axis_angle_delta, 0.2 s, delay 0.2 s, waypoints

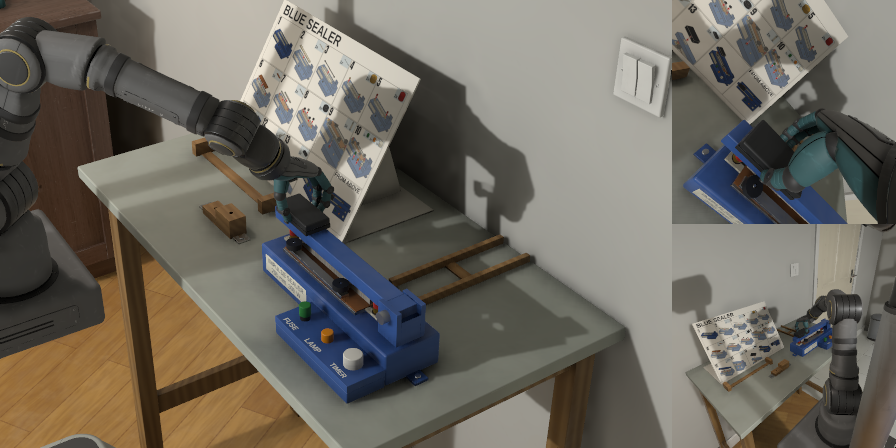R 448 -281 124, 6 -2 -100, 100 2 6, 38, tips 13 14 104, 17 65 105, 4 65 105. Base. Camera -274 -1526 1018, 45 71 -54, 85 -53 0

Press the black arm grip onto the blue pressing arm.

position: 0.1 0.3 0.0; rotation: 0.14 -0.99 0.00 0.2; gripper: 2.4; thumb: 0.2 2.8 -0.8; index: -0.1 -1.8 -0.4; middle: 0.0 -1.0 -0.2
base: 0.1 0.1 0.0
